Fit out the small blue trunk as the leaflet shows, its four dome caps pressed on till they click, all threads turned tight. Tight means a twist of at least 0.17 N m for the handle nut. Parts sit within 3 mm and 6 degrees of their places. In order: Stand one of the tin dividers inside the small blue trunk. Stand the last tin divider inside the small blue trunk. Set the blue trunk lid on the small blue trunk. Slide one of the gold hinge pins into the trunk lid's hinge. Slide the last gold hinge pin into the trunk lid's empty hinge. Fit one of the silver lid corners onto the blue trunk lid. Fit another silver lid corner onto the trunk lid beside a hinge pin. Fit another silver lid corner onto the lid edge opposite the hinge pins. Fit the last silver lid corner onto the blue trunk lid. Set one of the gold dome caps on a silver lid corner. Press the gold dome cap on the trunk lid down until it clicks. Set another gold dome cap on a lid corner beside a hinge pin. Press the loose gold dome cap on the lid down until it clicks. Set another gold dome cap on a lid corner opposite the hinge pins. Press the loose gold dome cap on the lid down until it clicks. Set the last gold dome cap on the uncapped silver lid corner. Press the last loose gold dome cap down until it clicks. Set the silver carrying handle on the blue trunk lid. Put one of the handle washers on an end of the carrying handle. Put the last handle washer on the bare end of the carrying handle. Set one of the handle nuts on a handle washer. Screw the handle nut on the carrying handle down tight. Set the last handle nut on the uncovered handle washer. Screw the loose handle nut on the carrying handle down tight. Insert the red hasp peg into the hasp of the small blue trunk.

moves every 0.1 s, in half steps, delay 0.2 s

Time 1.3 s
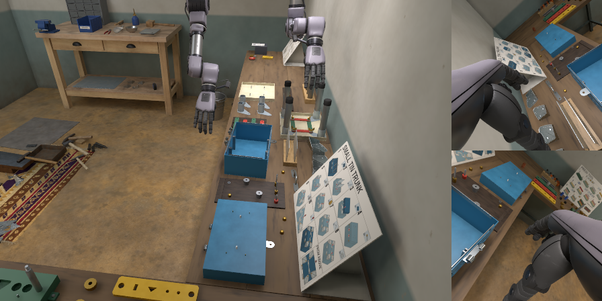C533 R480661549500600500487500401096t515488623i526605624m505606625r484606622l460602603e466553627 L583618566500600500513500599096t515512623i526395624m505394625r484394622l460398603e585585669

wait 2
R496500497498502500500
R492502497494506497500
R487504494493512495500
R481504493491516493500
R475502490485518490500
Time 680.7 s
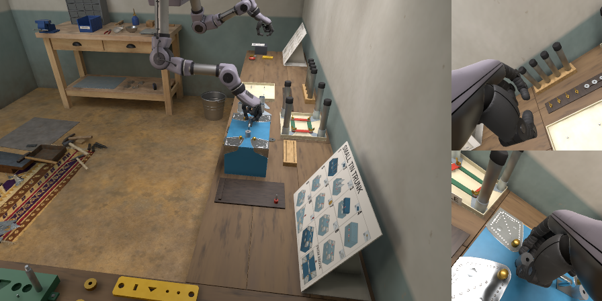C533 R526664573500600501597501476016t513530624i522559625m505561625r488543556l472539551e426605601 L557616753505600500400505505007t515469608i522438609m505457574r489460566l473462559e457601767

hold
hold
hold
Rt506527490i499486495
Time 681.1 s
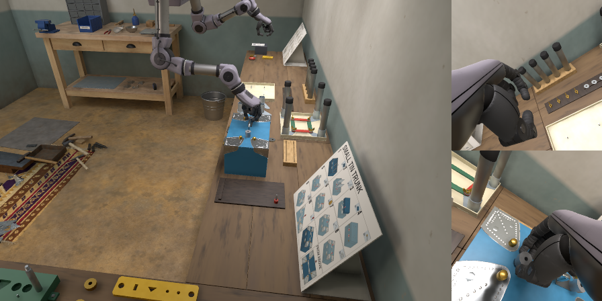C533 R526664572499600500596501471016t515530624i522561625m505560624r488543556l472540551e426605602 L557616752505600500400505505007t515469608i522438609m505457574r489460566l473462559e457601767

hold
Rt505521493i499489496m500493497
Rt502507498i500496499m500498499
Rt501500500i500501500m500501500
Rt500499500
Ri500501500m500501500
R500500500t501500500i500501500m500501500
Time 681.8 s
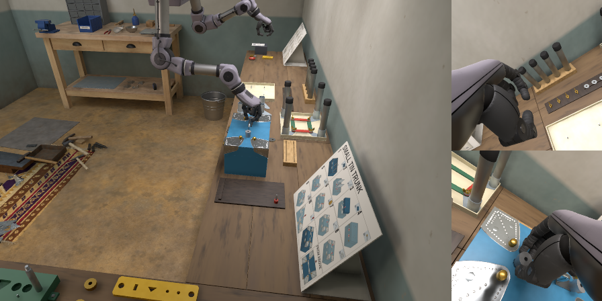C533 R526664572500600500596501471019t514528625i522562626m505561625r488543556l472540551e426606602 L557616752505600500400505505007t515469608i522438609m505457574r489460566l473462559e457601767

Rt501498500i500503500m500503500
Rt501495499i501507500m500507500r500499503l500499502
Rt501494499i501507500m500507500r500497506l500499504
Rt500498500m500506501r500497507l500499504
Rr500499506l500499505
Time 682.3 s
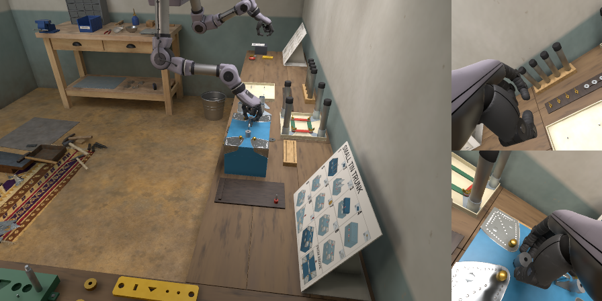C533 R526664572500600500596501470028t515524624i522567626m505566625r488542557l472539552e426606602 L557616752505600500400505505007t515469608i522438609m505457574r489460566l473462559e457601767

Rr500500504l500499504
Rr500500503l500499504
hold
hold
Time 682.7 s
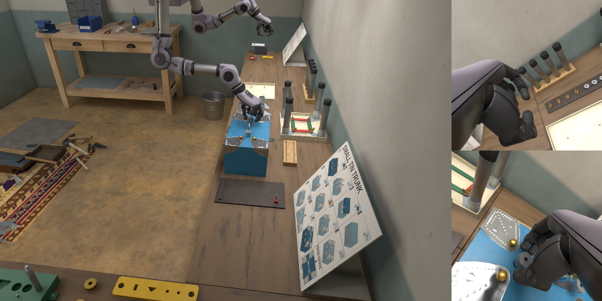C533 R526664572499600500596501470033t515523624i523571626m505570626r489540565l473538558e426606602 L557616752505600500400505505007t515469608i522438609m505457574r489460566l473462559e457601767

R500466500500502500500t500499500i500501500m500501500
R499434496500506500500
R497434476500520500500
R492454459500538500500
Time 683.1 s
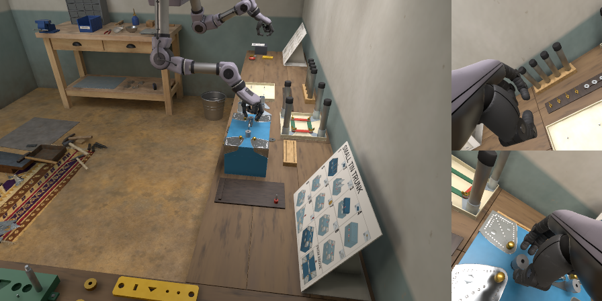C533 R526657572500600500595500468034t515522624i523571626m505571626r489540566l473538559e425605600 L557616752505600500400505505007t515469608i522438609m505457574r489460566l473462559e457601767

R491468449500548500500
R491478447500550500500
R490486443500552500500
R490496445498552500500
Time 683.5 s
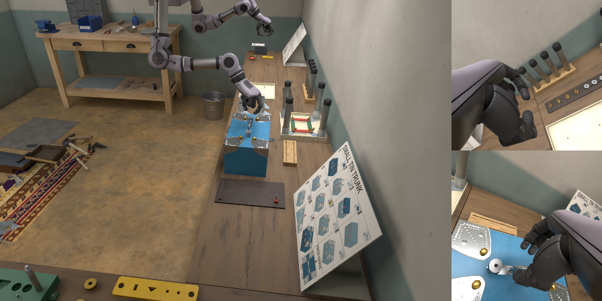C533 R524649562500600501580500439035t515522624i523572626m505571626r489540566l473538559e425604596 L557616752505600500400505505007t515469608i522438609m505457574r489460566l473462559e457601767

R492504445498552500500
R492510445498554500500
R490518445498552502500
R491526447498550502500
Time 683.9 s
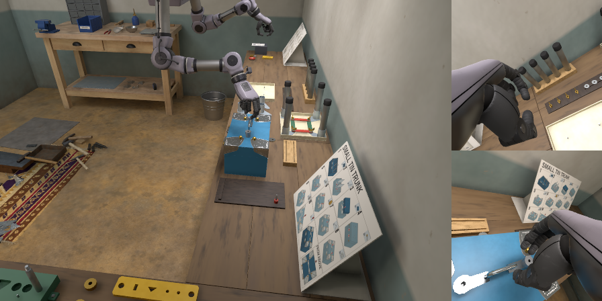C533 R522649549501600500550500413035t515522624i523572626m505571626r489540566l473538559e431603593 L557616752505600500400505505007t515469608i522438609m505457574r489460566l473462559e457601767

R492526457498542500500
R496520470500530500500
R498512484500516500500
hold
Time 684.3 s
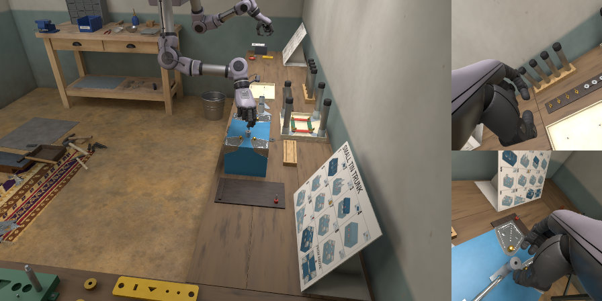C533 R521654540500600500521500402035t515522624i523572626m505571626r489540566l473538559e438603592 L557616752505600500400505505007t515469608i522438609m505457574r489460566l473462559e457601767

hold
hold
R500512500500494500500
R500522500500490500500
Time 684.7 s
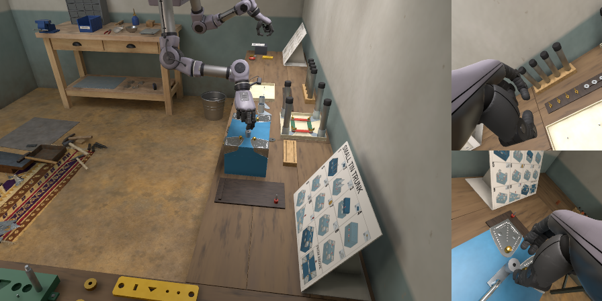C533 R521654539500600500519500402035t515522624i523572626m505571626r489540566l473538559e438603592 L557616752505600500400505505007t515469608i522438609m505457574r489460566l473462559e457601767

R500526500500488500500
R502524502500488500500
R500520502500492500500
R500518500
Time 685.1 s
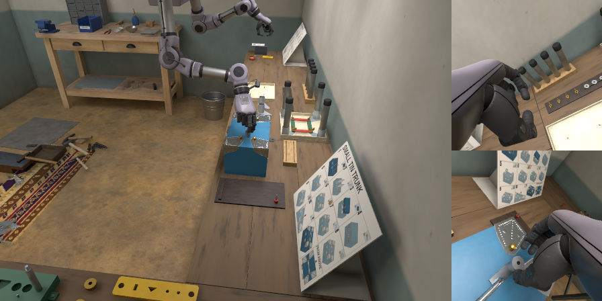C533 R521659539500600500527500404035t515522624i523572626m505571626r489540566l473538559e438603593 L557616752505600500400505505007t515469608i522438609m505457574r489460566l473462559e457601767

R500518500
R500516500
hold
R500502498
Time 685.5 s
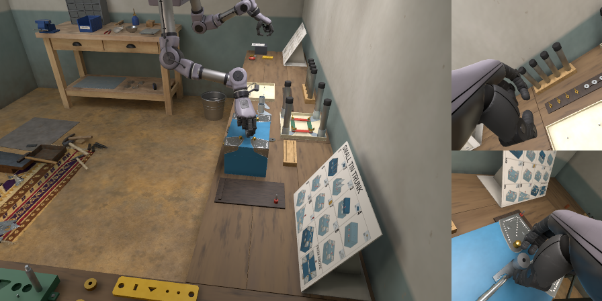C533 R521663539500600500528500404035t515522624i523572626m505571626r489540566l473538559e438603593 L557616752505600500400505505007t515469608i522438609m505457574r489460566l473462559e457601767

hold
R500500500
R500500500500498500500t500502500i500498500m500498500
R500502500500490500500t500506500i499494500m500494500
R502504498500484500500t500509500i499491500m500491500
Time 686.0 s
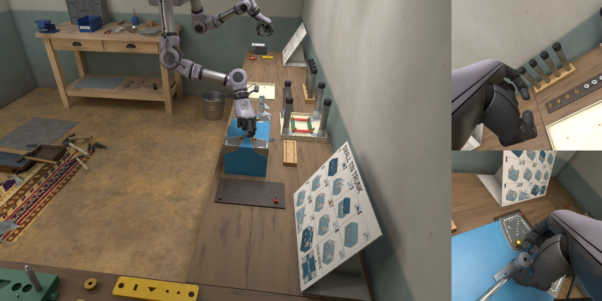C533 R521664539500600500528500404035t515522624i523572626m505571626r489540566l473538559e438603593 L557616752505600500400505505007t515469608i522438609m505457574r489460566l473462559e457601767

R500502498500488500500t500511500i499489500m500492500
Rt500499500i499494500m500494500
Rt500503499i500498499m500498499
Rt501515495i500493497m500495497r500500498l500500499
